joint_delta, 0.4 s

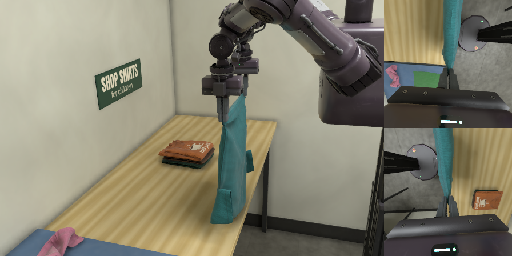R joints 140 35 -124 122 -68 34 80, 399 -147 1189, -2 -1 -100, 100 -1 -2, 5. L joints 138 38 -122 121 -72 33 76, 403 154 1191, -2 0 -100, -100 2 2, 3. Torso joints 853. Base. Camera 168 1153 1539, 30 -89 -35, -95 -30 -4

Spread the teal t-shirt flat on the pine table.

R460477480449513485470502 L458472481447515483471497 B500500500
